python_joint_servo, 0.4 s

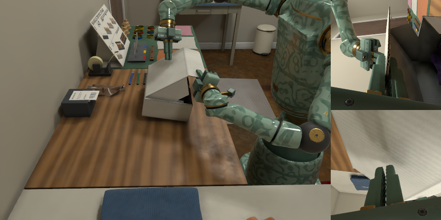R joints 113 17 -116 56 -52 72 70, 635 -45 208, -1 60 -80, -93 -30 -21, 4. L joints 38 40 -34 98 -60 56 -26, 520 99 199, 19 -98 6, 35 0 -94, 5. Torso joints 269. Base. Camera 646 996 648, 0 -82 -57, -100 0 0
right.servo_j([1.970, 0.298, -2.027, 0.982, -0.912, 1.263, 1.217])
right.gripper.move(0.004)
left.servo_j([0.667, 0.704, -0.587, 1.706, -1.051, 0.985, -0.454])
left.gripper.move(0.005)
torso.move(0.269)
base.move(0.000, 0.000, 0.000)

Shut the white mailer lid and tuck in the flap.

right.servo_j([1.958, 0.147, -2.090, 0.786, -0.962, 1.395, 1.196])
right.gripper.move(0.007)
left.servo_j([0.662, 0.699, -0.581, 1.703, -1.047, 0.990, -0.471])
left.gripper.move(0.006)
